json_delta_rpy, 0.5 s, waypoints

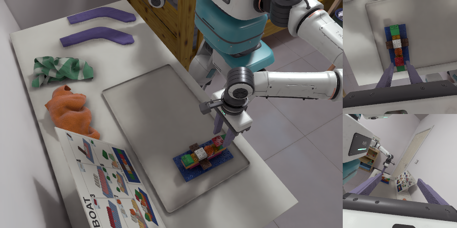R 347 -195 396, 21 97 -7, 91 -17 38, 128. L 328 392 107, 0 0 -100, -2 -100 0, 44. Base. Camera 668 667 814, -28 -50 -82, -88 48 0

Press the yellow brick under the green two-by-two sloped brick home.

{"right": {"position": {"x": -0.1, "y": 0.9, "z": 0.6}}, "left": {"position": {"x": -7.0, "y": 49.5, "z": 70.0}, "rotation": {"roll": 6.0, "pitch": -5.6, "yaw": -0.3}}, "base": {"forward": -0.3, "left": 0.0, "turn_left": 0.0}}
